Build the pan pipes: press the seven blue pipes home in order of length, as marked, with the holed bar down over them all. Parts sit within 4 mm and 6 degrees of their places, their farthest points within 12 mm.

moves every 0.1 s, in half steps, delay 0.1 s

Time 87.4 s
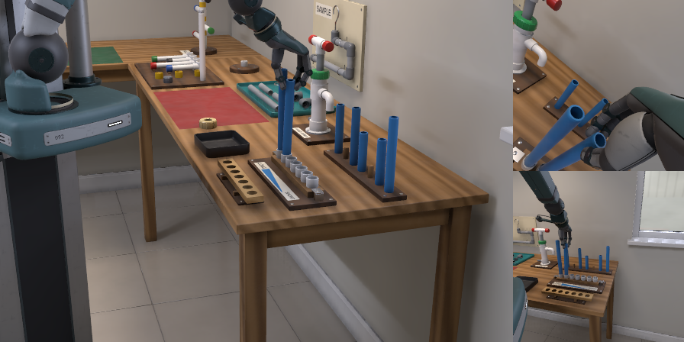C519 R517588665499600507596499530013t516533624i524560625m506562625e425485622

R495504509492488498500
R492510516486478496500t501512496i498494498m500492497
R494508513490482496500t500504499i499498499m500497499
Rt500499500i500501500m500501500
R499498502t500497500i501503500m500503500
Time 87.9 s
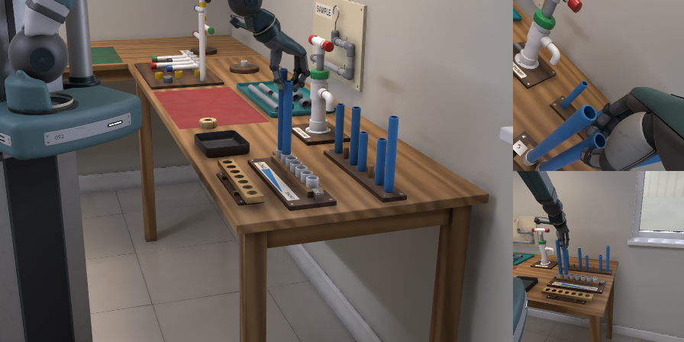C519 R516590667500600500592500540014t516532624i524560625m507562625e426485623

Rt500497500i501504500m500504500
Ri500503500
Ri500503500m500502500
Rt500499500i499502500
R498498499t500498500m500501500
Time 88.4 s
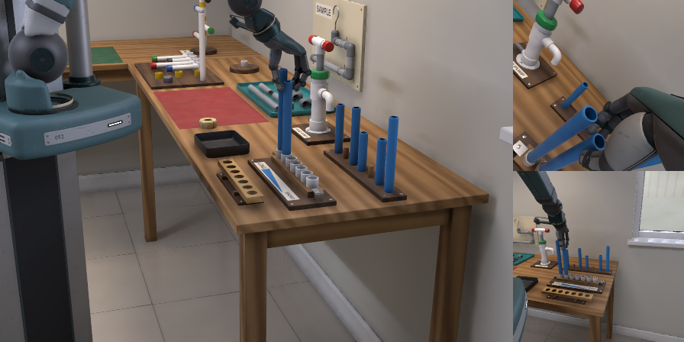C519 R516590667500600500591500541022t515529624i525565625m507566625e426485623

R498490499i499501501
R500480500t500504501i500497501m500495500
R501472498t500504500i500496500
R503472499t500505500i500494500m500494500
R501482498t500506500i500494500m500494500
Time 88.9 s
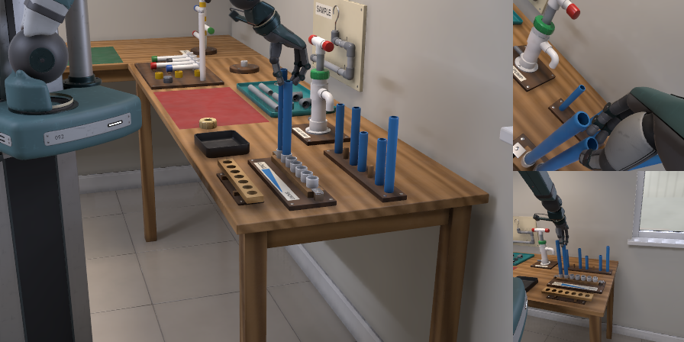C519 R516585667500600500591499541017t515531625i524563625m507562626e424484622

R500494500t500504500i500495500m500494500
R500502500t500504500i500494500m500494500
R500508500t500505500i500494500m500494500
R500514500i500494500m500494500
R498522499t500501499i500497499m499500500
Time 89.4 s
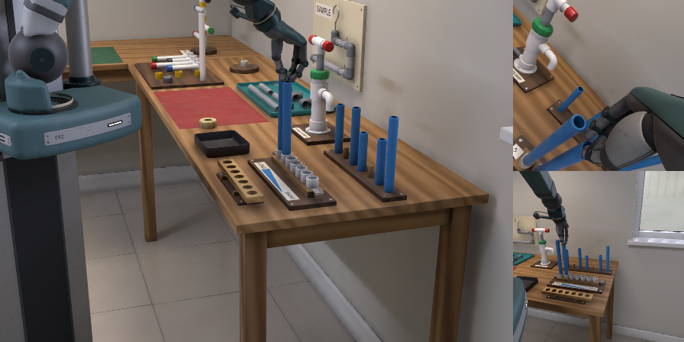C519 R517584667501600500591499541002t515536625i524554626m506553625e423484622

R498534499499500502500t500507497i499497498m500499499
R498544499
R498544499t501509497
Rt501509497i499499499m500497500
Rt501510497i499498499
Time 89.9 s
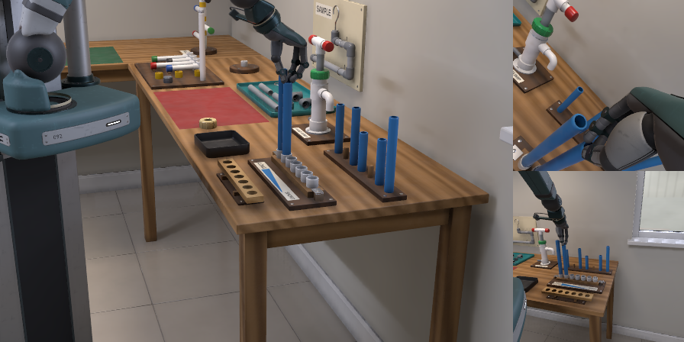C519 R517585667502600500591498541002t515535624i523552624m507553623e425484622

Rt501512497i499497499m499496500
R497540498
R497526498t501514496i499496499m499495499
R500510496
R519492484501506503500t501507498i500501500m500500501
R546480467502510501500t500495500i501511501m501511502
R572488455500514500500t500484501i501519501m501520502
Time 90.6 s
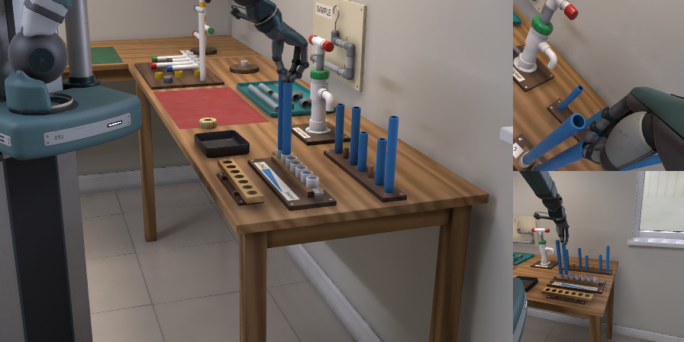C519 R518584666500600500592500539000t516539623i523551625m506550623e424484622

R583504445500516500500t499482501i500517500m500517501
R589514440501516498500i500510500m500510500
R590516438499514497500t500495500i500504500
R590516438498514499500
R589518440500514500500
